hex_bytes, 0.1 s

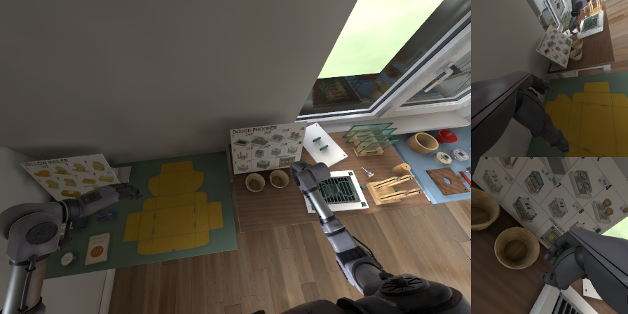R 327 819 299, 11 98 -18, -21 20 96, 22, tips 14 28 124, 22 66 125, 5 66 125, -11 40 66, -27 38 59. L -405 589 99, 0 100 0, -68 0 -73, 96, tips 15 12 123, 26 -105 124, 5 -106 125, -16 -106 122, -40 -102 103. Base. Head -17 63. Camera 1802, 0 89 45, 100 0 0

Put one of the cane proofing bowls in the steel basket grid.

8C188F7DE8407AA656C31800800800800800800800800800800800800800800800800800800800800800000800800800800800800800800800800800800800800800800800800800800
